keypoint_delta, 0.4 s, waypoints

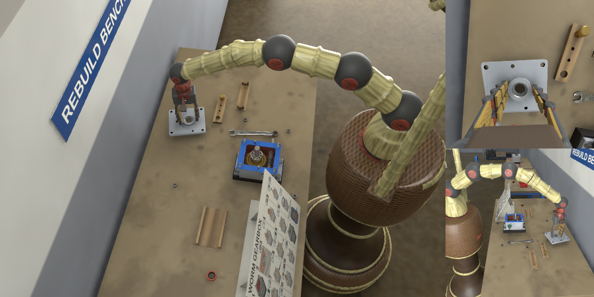R -197 1400 1038, 1 100 0, 100 -1 8, 56. Base. Camera 1465, -3 85 53, 100 4 0

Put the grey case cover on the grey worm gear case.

R561412484529499456467500543 B500500500
